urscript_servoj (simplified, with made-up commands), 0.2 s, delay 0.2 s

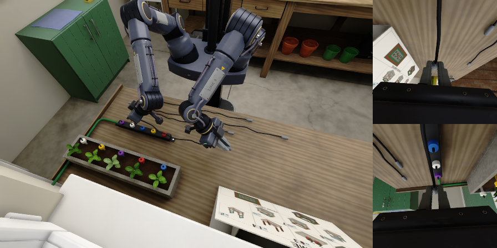R joints -13 59 1 73 -59 82 -45, 563 -231 122, -4 -66 -75, 100 -6 0, 11. L joints -17 61 -6 70 -58 77 -53, 591 216 124, 5 67 -74, -100 7 0, 12. Torso joints 508. Base. Camera 923 203 776, -50 -22 -84, -32 94 -6
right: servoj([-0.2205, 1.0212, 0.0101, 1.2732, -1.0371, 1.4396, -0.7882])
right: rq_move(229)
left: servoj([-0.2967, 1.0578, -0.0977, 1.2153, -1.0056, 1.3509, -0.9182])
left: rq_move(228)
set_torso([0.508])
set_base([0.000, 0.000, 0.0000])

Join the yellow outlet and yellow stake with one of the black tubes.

right: servoj([-0.2236, 1.0219, 0.0103, 1.2731, -1.0369, 1.4422, -0.7862])
right: rq_move(255)
left: servoj([-0.2945, 1.0549, -0.0978, 1.2188, -1.0060, 1.3474, -0.9183])
left: rq_move(255)
set_base([0.009, -0.047, 0.0001])
